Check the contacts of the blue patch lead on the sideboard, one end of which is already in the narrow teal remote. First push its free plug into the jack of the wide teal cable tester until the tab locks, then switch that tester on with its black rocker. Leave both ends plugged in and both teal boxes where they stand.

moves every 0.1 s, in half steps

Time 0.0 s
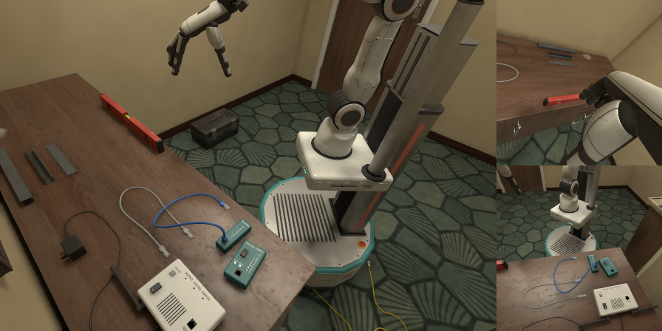C543 R466587447501600500400501496136t521485675i530648677m506649678r482650673l460647646e602530460

R501498502
Ri499500500m500498500
Ri497500500m500473498r500485502l500497502
Ri494500500m501437479r501441491l502469509
Ri493500499m502425446r502418458l509424494
Rm503449441r503434425l510416453
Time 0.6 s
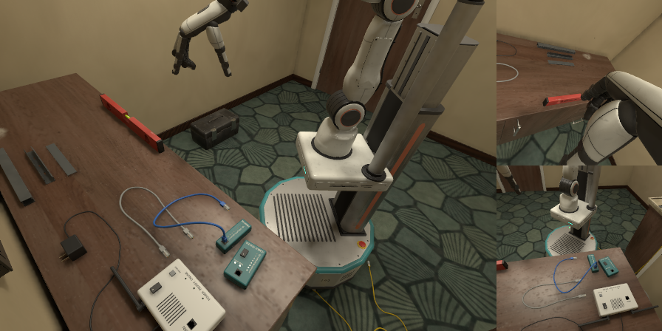C543 R466587447501600500400501496108t521484675i524647677m507581651r483584658l464604654e602530460

Rm502481460r502473443l505453435
Rm501496486r501495474l502490452
Rm500499491r501500496l500501485
Ri500501500r501500493l501500494
R504502488499500498500t500506501i500496500r500501494
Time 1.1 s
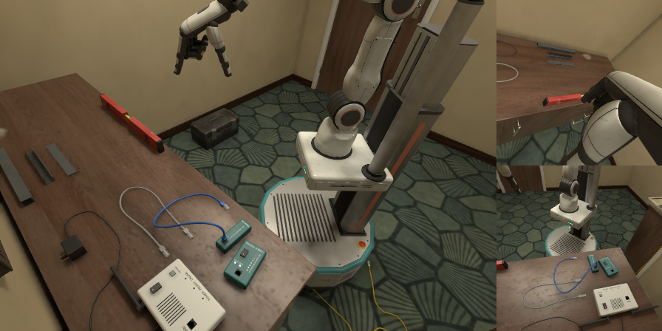C543 R466587447501600500400501496097t521484675i522643678m509562608r486556600l470555588e602530460

R511504468498502497500t500511501i500490500
R518508440497502495500t500513501i500488500
R523510418498504492500t500513500i500489500
R526512407497504490500t500512500i500488500
R527514402497504490500t500512500i500489500
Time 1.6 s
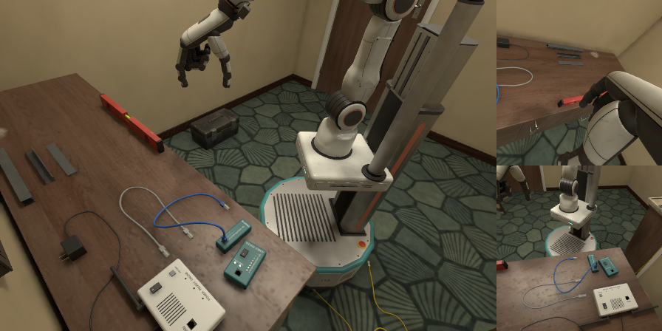C543 R471589429507600498400507499068t522504677i522625678m509562606r486557594l470555585e601530460

R527514405497506490500t500512500i500496500
R527514405497506490500t500504500i500495500
R527516405498506489500t500503500
R527518405498506489500t500501500i500499500r500500499
R527520405497506490500t500503500i500499500m500500497r500500497l500500498
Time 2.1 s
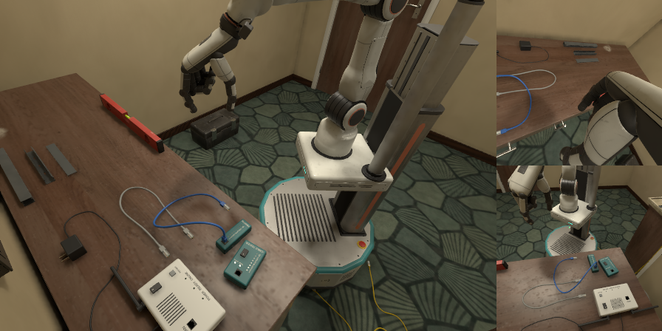C543 R479594402515599496401515505054t522514677i522617678m509562606r486557594l470555585e593530458

R527520405498506492500m500500499r500500499l500500499
R528520406500508493500t500502500i500497500
R530522405500508493500t500502500m500500499r500501499l500500499
R528524406500510493500t500501500i499500500m500500501r500500501l500500501
R528526406500510493500
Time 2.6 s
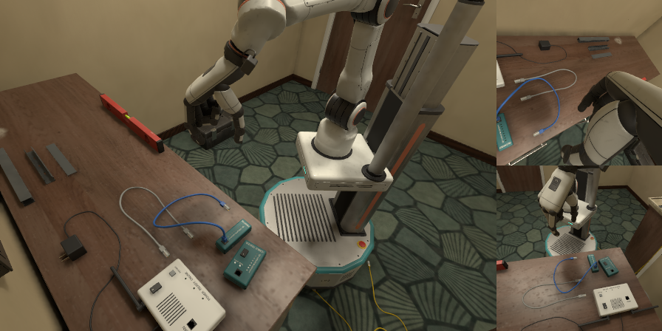C543 R487600375521598496403522514050t522517677i522615678m509562604r486557593l469555583e583532448

R528528406501510495500i500501500
R529528408502510496500
R528530411503512498500
R526534412504514500500
R528538411505514501500
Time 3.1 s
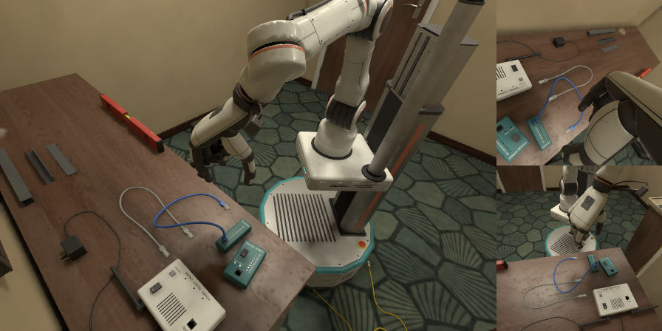C543 R494609349523597498406523526051t522517677i521616678m509561605r486557594l469555585e574538430

R529542413505514504500
R530548417505516509500
R529554420505518513500
R528560427503518517500
R526568435500518523500
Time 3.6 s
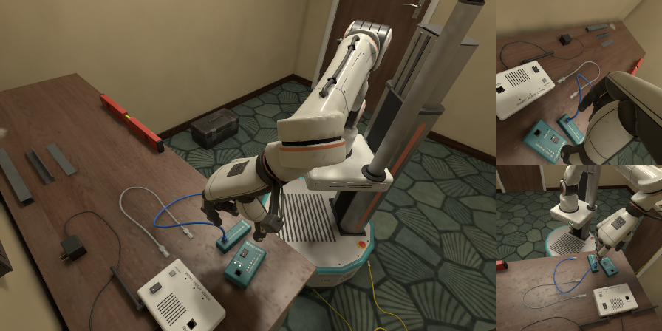C543 R501623326513599501410511543051t522517677i522616678m509561605r486557594l469555585e571550409

R522568452499516522500
R516564469498510515500
R509552483496504509500
R503540493498502504500
R502524499
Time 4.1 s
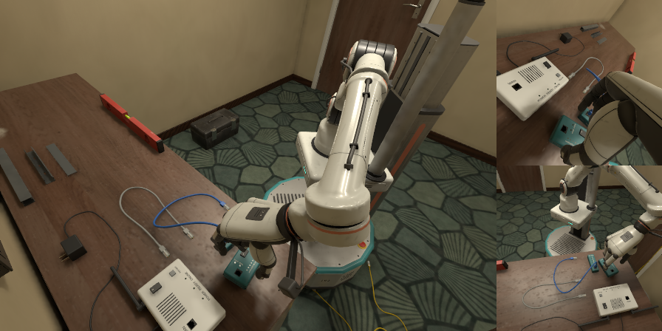C543 R504640318500600500414500551051t522517677i522616678m509561605r486557594l469555585e573556400

hold
hold
hold
hold
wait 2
R500498504
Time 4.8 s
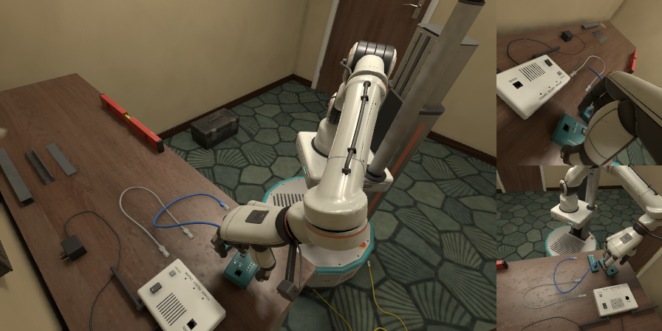C543 R504641318500600500414500551051t522517677i522616678m509561605r486557594l469555585e573556400

hold
hold
hold
R501504497
R500512496
R500524496
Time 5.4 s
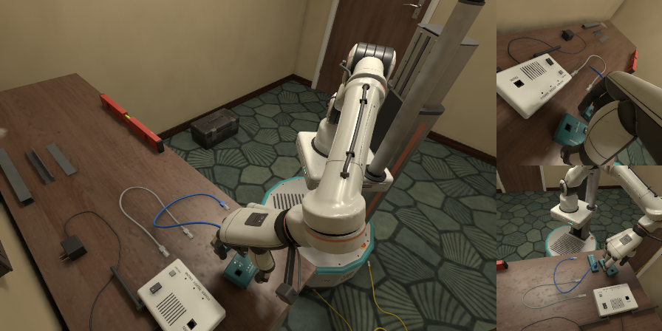C543 R504643317500600500414500551051t522517677i522616678m509561605r486557594l469555585e573557400

R500530496
R501530497
R502524499
R501516502
R501510502
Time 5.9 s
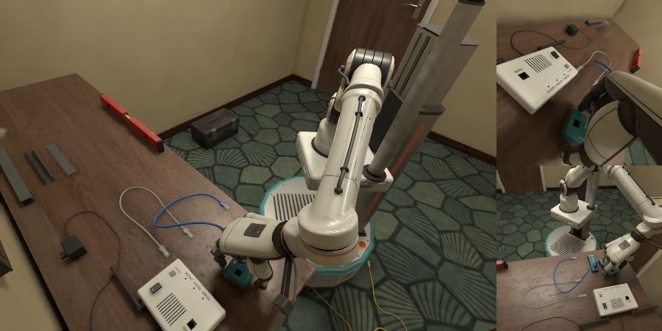C543 R504650316500600500414500551051t522517677i522616678m509561605r486557594l469555585e572559398

R501504502
hold
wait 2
Rt500504499i500495496
Rt500505496
Rt500505495i500494491
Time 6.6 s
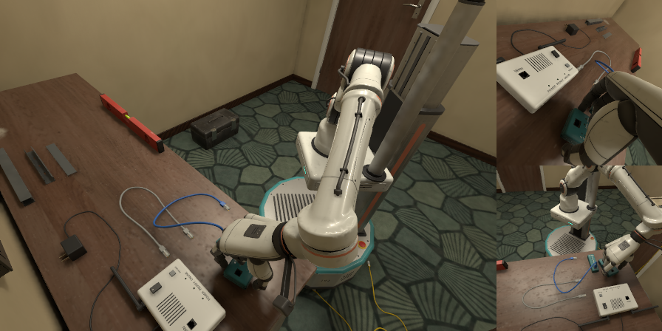C543 R504651316500600500414500551044t522521675i522611675m509561605r486557594l469555585e572560397

Rt500504493i500495491
Rt499501498i500496491
Rt500498503i500500501
Rt500498507i500499504m500500498r500500498l501500499
Rt501503503i502492493m500499495r500500496l501501496
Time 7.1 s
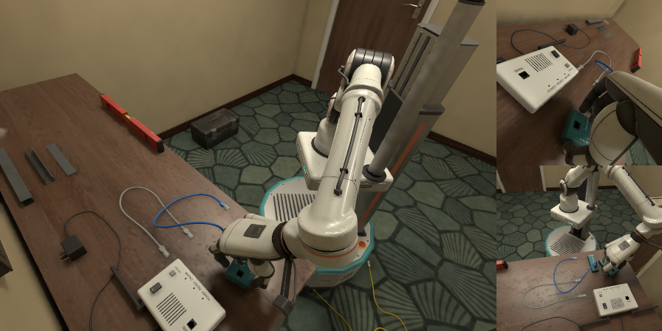C543 R504651316500600500414500551042t522521674i521607669m509562605r486557593l470555584e572560397

Rt500507498r500500496
Rt500507497m500500495r500500496l501501496
Rt500507497i500498498m501500495r500500496l501501497
Rm501500496r500501496l500501497
Rm500500496r500501496l500501497
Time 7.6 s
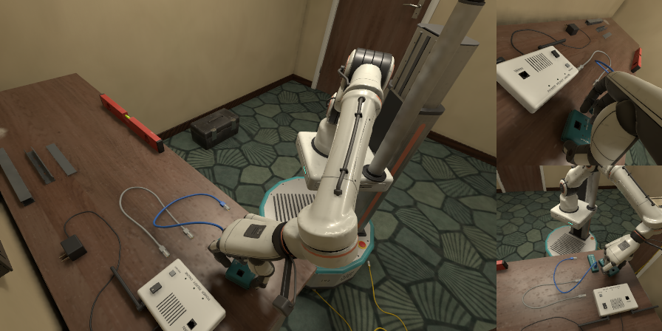C543 R504651316500600500414500551037t522524673i523603660m509561596r486557587l470557578e572560397

R502498503t500505499m500501496r500501496l500501497
R506498506
R512498509m500502498r499502498l500501498
R518498515
R518496515
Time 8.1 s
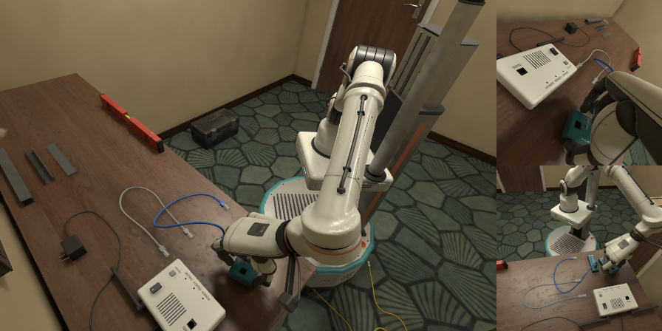C543 R506651318500600500414500550038t522524672i523603660m509563592r486559582l469559574e573558399

R515498514
R513498511
R510498508
R506498506
hold
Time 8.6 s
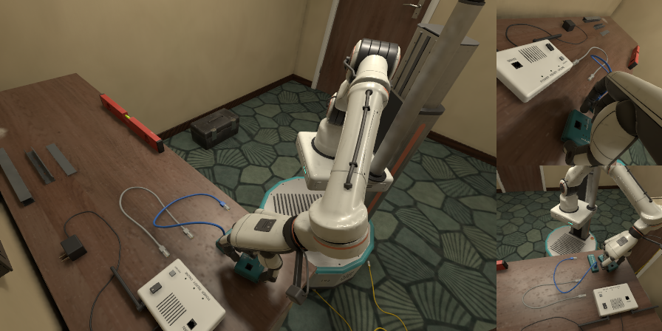C543 R509651320500600500414500551038t522524672i523603660m509563592r486559582l469559574e575555401

hold
Rt500502500i500497499r500501499
Ri500499500r500500499
Rt500500501i500501501r500499500
Rt500499503i500502503r500500501
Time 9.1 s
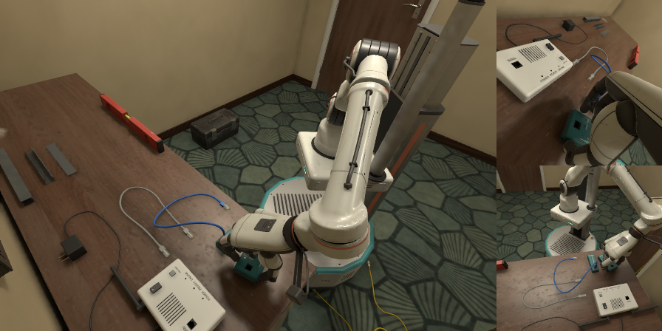C543 R509651320500600500414500551039t522523673i522604661m509563592r486559582l469559574e575555401

Rt499497504i499502505
Rt499499504i499502505
Rt495497503i499506512m500499502r500499502l500499502
Rt499498502i500506513m500499507r500497504l501497504
Rt500499500i500503508m500500509r500496505l500499503
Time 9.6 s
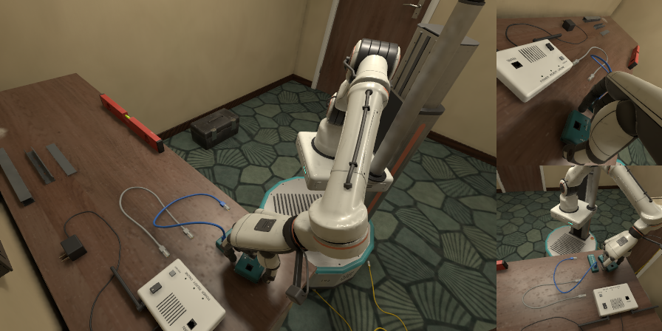C543 R509651320500600500414500551047t518519678i521612676m509562595r486558585l469557576e575555401

Rt502501499i501501502m500500508r500497505l501497504
Rt503500498i500501500m500500506r500500503l501498504
Rt502500499i500501500r500500503l501498504
Rm500500502
Rr500501502l501500502
Rr500501502
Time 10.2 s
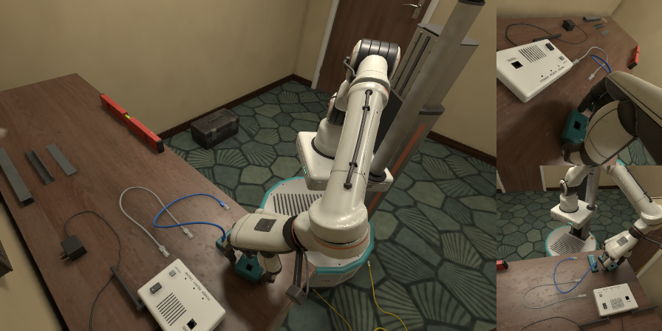C543 R509651320500600500414500551046t521520677i521613678m509562605r486556591l470554582e575555401

Rr500501502l500501502
Rr500501502
R501492502t500501499i500497495
R500470504t500505492i500492485
R501444509t501510483i502489480
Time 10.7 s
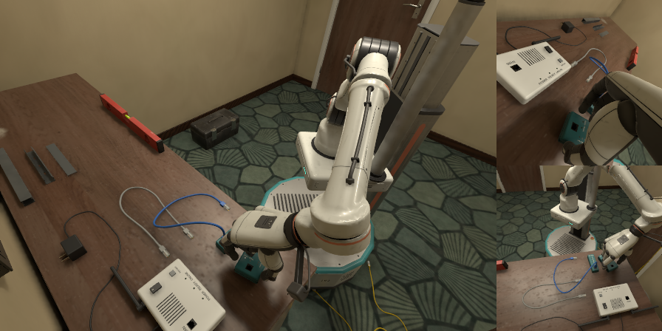C543 R509647320500600499414500551037t522525672i522605666m509562605r486557594l470555584e575555402

R502422522502498499500t501507484i502490486
R501416532502496496500t500502492i502490494
R498436532505492485500t501505494i501491499
R496462528510486473500t502511495
R496478524508484467500i501496500
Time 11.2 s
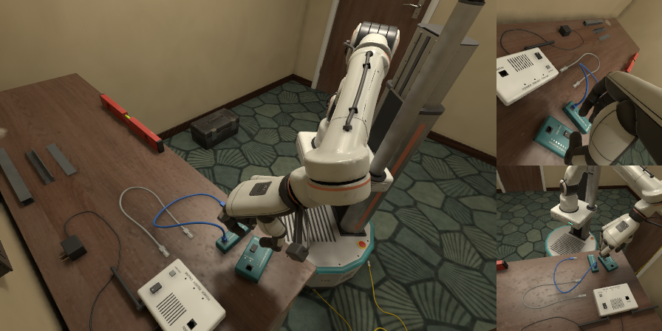C543 R509631327511599504411508545020t524535656i524592657m509562605r486557594l470555584e575549409

R495480526507484468500t501507499i500498500
R494482529505482469500t500502500
R495484531502480468500t500501500
R496488533499480468500t500499500
R495488534496480470500t500500499i500498499m500500499r500500498l500500499
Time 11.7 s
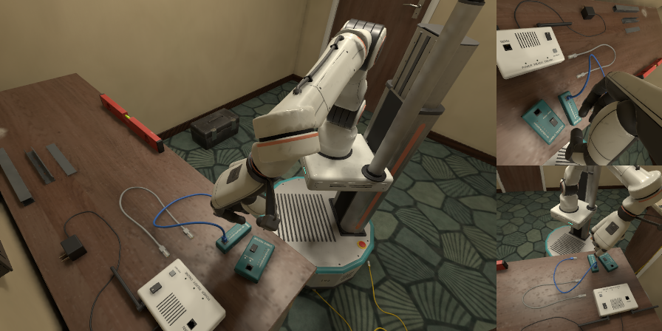C543 R510626336542590511411537528014t524541655i525590657m509562605r486557594l470555584e568549412

R493492535492478472500t500502500i500499500m500500501r499500500l501500500
R494494536491478473500i500498499m499500500r500500499
R493496539488480472500i500501500m499500501r500500501l500500501
R491498540486480473500
R492500542484478477500i500501500
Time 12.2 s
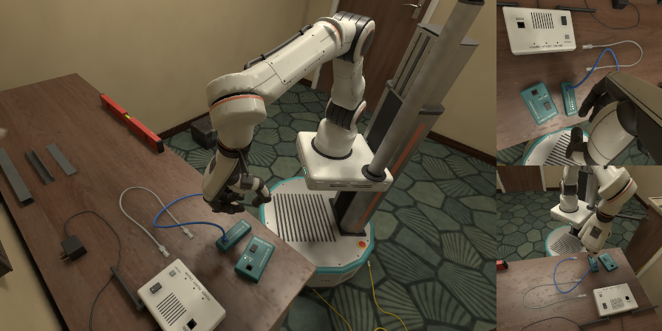C543 R509625345560579513420560507011t524543655i525590656m508562605r486557594l470555585e563547419

R491504540480480479500
R490504541477480481500
R488508542476480484500
R489508539474480488500
R488508538471482490500
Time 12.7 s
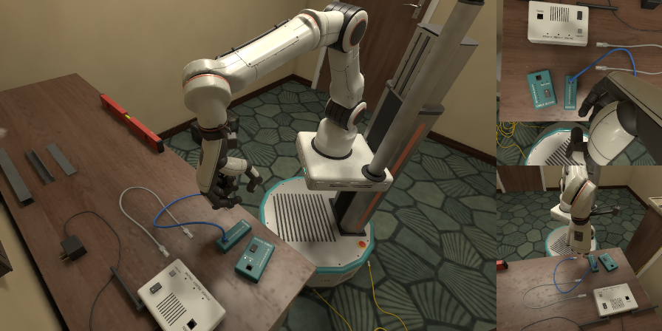C543 R506627356571570510434571474011t524544655i525590656m508562605r486557594l469555585e560544428

R486512539470482492500
R486514539469484495500
R485514537468486501500
R486516534467486503500
R486516534467488508500
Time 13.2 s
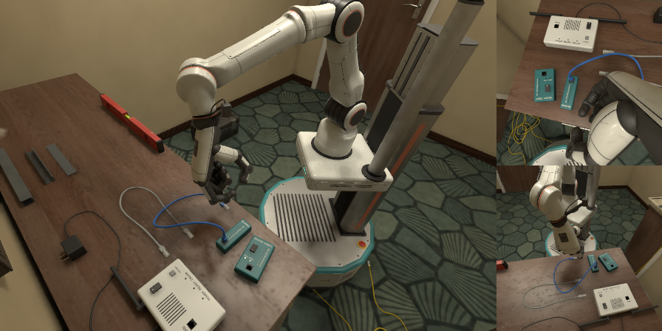C543 R502631365571570499442559443011t524544655i525590656m508562605r486557594l469555585e559541437

R485520533467490511500
R487518529469492514500
R487522529471494517500
R488520526471496522500
R488522523472496524500
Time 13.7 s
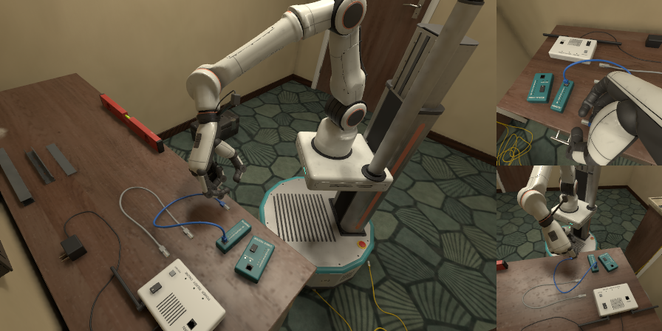C543 R497638371560578483440530426011t524544655i525590656m508562605r486557594l469555585e562538445

R491522520474498527500
R494524517477502528500
R497520514483504526500
R499518510488502523500
R500518507493502516500
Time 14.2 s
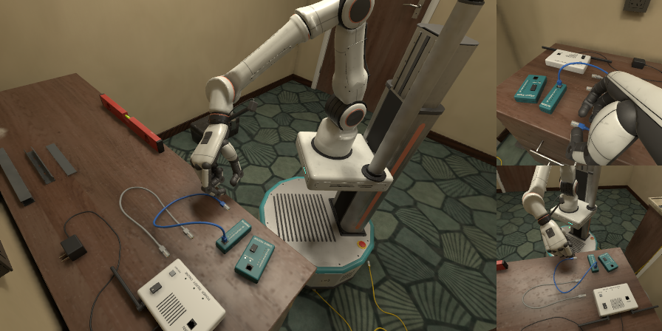C543 R494644374540586469436502424011t524544655i525590656m508562605r486557594l469555585e568535450

R500522504497502507500
R499514503499502503500
R501504502
hold
hold
hold
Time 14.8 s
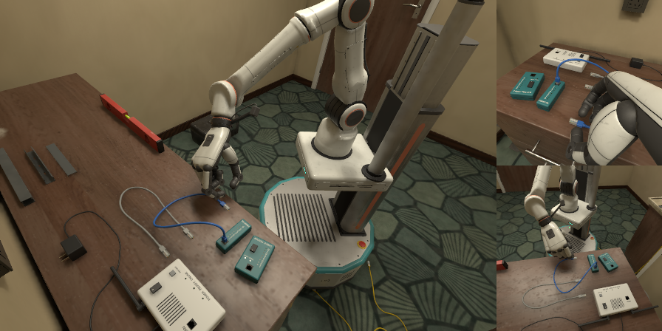C543 R494647374538587468435500424011t524544655i525590656m508562605r486557594l469555585e568535450

hold
hold
R502498499
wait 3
R498502497
R493510492
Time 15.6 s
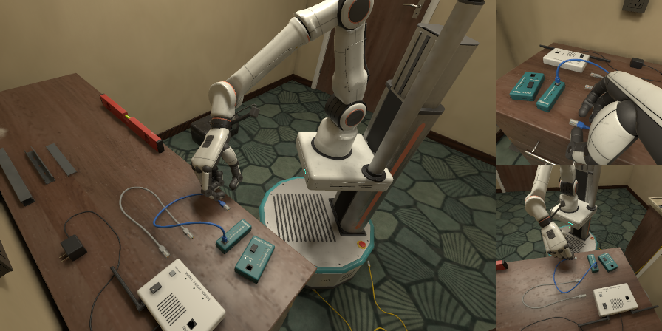C543 R493648373538587468435500424011t524544655i525590656m508562605r486557594l469555585e568535450

R487518487
R484522484498502501500
R489524490498504501500
R495526496498504501500
R500522500500504500500
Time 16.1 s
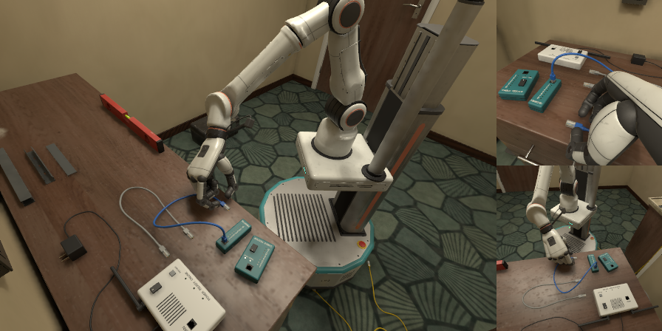C543 R490655370538586466433500426011t524544655i525590656m508562605r486557594l469555585e562538447

R501518502500504500500
R501512502
R501510502
hold
hold
Rt500503500i500498500
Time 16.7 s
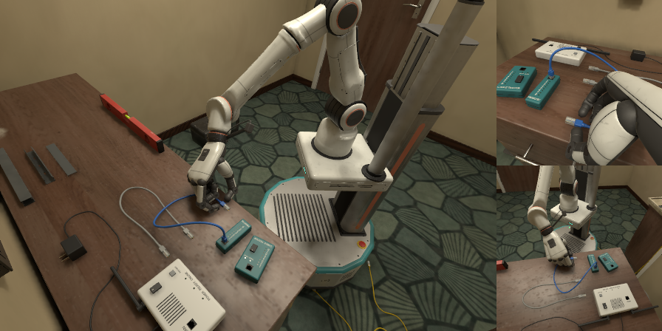C543 R490658370537586466432500427011t525544655i525590656m508562605r486557594l469555585e560539446

Rt500505500i500495500
hold
Rt499503500i500495500
Rt499502500i500495500
Ri501495500
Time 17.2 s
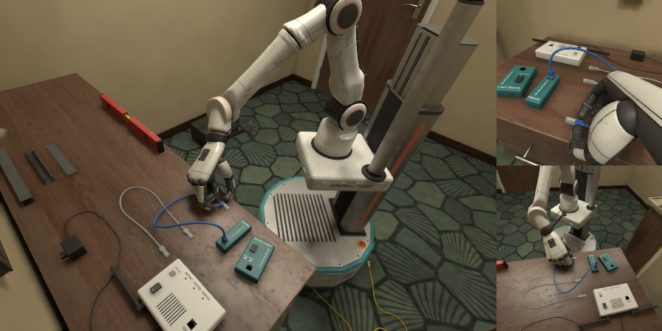C543 R490658370537586466432500427002t525549654i525584657m508562605r486557594l469555585e560538446

Rt500503500i501495500
Rt500503500i501495500
Rt500499500i500499499
R503500501t500501499i500498498m500500498r500500498l501501498
Rt500503498i500497497m501500495r500500496l501501496
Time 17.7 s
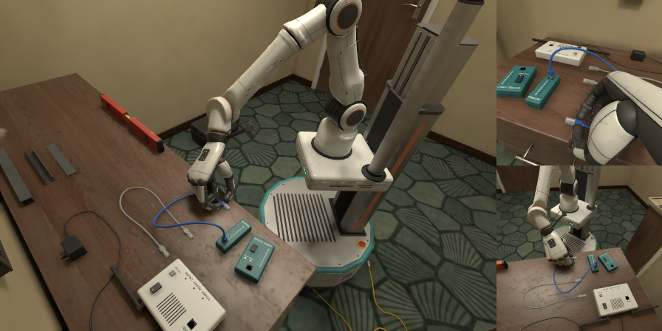C543 R490658370537586466432500427000t525550654i526581656m509562604r486557593l470556584e560538446

Ri500496499r500500496
Rm500500495r500500496l501501496
Ri500497499m500500496r500500496l501501497
Rt500501500i500499499m500500496r500501496l500501497
R501496502
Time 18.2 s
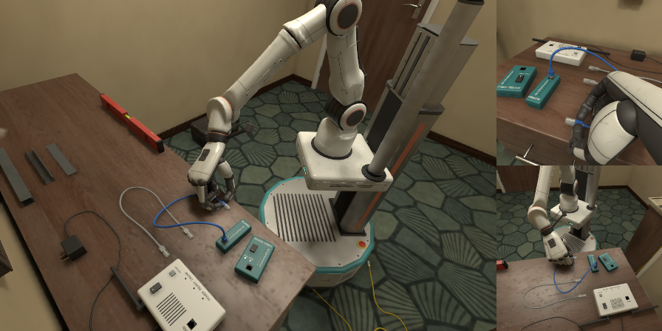C543 R490658370537586466432500427000t525550654i526580657m509562596r486558586l470557578e560538446

R502488503r500502498
R502476503501502497500t500502499i500498499r499501500
R505462504502506492500
R509452504503508489500
R512450504504512484500
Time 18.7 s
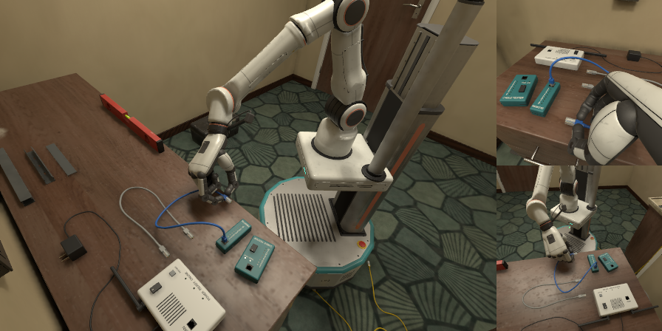C543 R492649370541584465429506430000t524550654i526580657m509562596r486558586l470558577e565536448

R515450505507514480500
R517450501507518477500i500497499m500500501
R519450496509522476500t500503499m500501500r500501499
R519454489512524477500m500501499r500501498l500500499
R519460481513526478500t501504499i501496498m500501497r500501497l500500498
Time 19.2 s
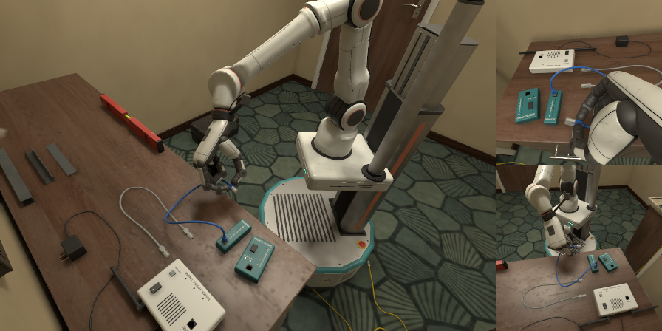C543 R497636369551577462419528448000t524550654i526580657m509563595r486559584l469558577e573533450

R520468472513528483500l500501498
R518476464514530489500m500500498r500501498l501501498
R516482457513530490500m500500498
R514486457513530490500
R511492456513530490500
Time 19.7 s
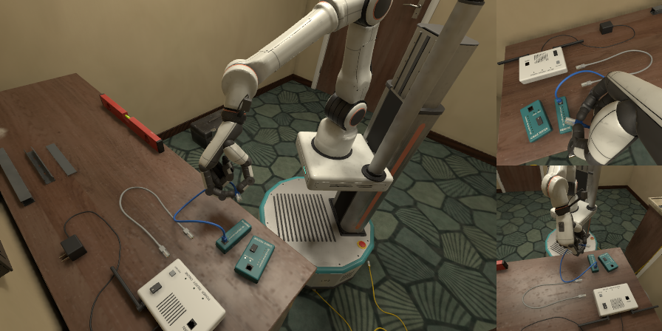C543 R501631358549577458413543477000t525551654i526580657m509563592r486560582l469559574e579532449

R508492455510530489500
R508494458510532485500
R506496464509532483500
R504496467509530483500
R501496471510528482500
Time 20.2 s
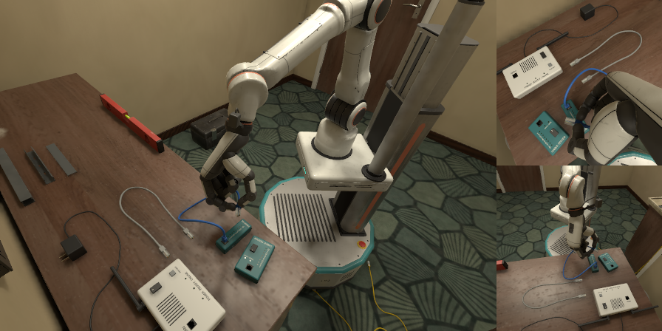C543 R502630346546574451418556507000t525551654i526580657m509563591r486560582l469559574e577533444

R501494474509528480500
R502496476508528479500
R501494478510528478500
R502494480510528478500
R500494481511526479500
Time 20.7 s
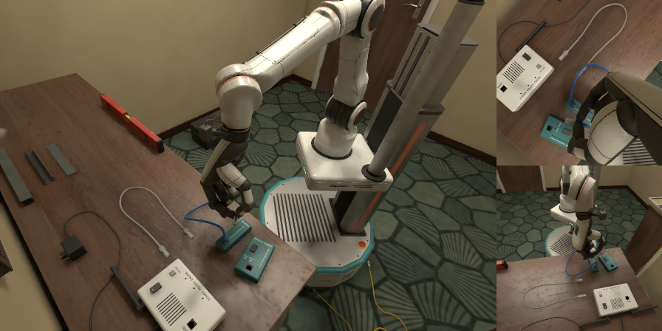C543 R502629339546570445437569534000t525551654i526580657m509563591r486560582l469559574e571537436

R500496484511526479500
R500496484510526478500
R500494484510526478500
R501492486513526478500
R501494486513526478500
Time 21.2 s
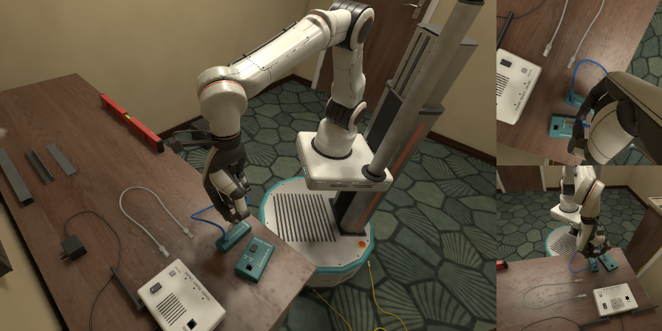C543 R501628334545567441464574557000t525551654i526580657m509563591r486560582l469559574e563542428

R501494486511526479500
R502494487511526479500
R502494487513526478500
R500496488513526478500
R500496488513524478500
